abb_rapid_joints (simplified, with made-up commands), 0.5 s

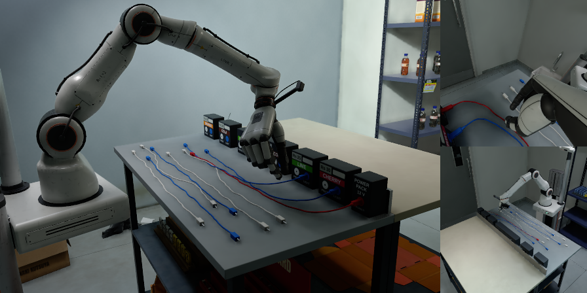R joints 16 35 86 -64 98 137, 562 -317 105, 16 -35 -92, -96 -29 -6, 7, tips 21 46 177, 22 87 178, 9 62 105, -14 57 93, -30 55 85. Torso joints 527. Base. Camera -206 -1062 492, 57 77 -28, 80 -61 -4
MoveAbsJ [16.3,34.8,86.4,-64.3,98.2,137.0], v10, fine, tool0;
g_MoveTo 6.7;
Set_thumb [21.4,46.4,176.7];
Set_index [22.2,86.6,178.0];
Set_middle [9.0,62.3,105.4];
Set_ring [-14.0,57.3,93.5];
Set_little [-30.1,55.2,84.7];
Set_torso [527.5];
Set_base [0.0,0.0,0.0];

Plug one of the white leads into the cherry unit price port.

MoveAbsJ [21.9,40.1,80.2,-62.4,109.1,143.2], v150, fine, tool0;
g_MoveTo 6.9;
Set_thumb [21.3,46.3,176.5];
Set_index [21.9,87.2,177.9];
Set_middle [8.9,62.3,105.2];
Set_ring [-14.1,57.3,93.5];
Set_little [-30.1,55.6,84.6];
Set_base [0.1,0.1,0.0];
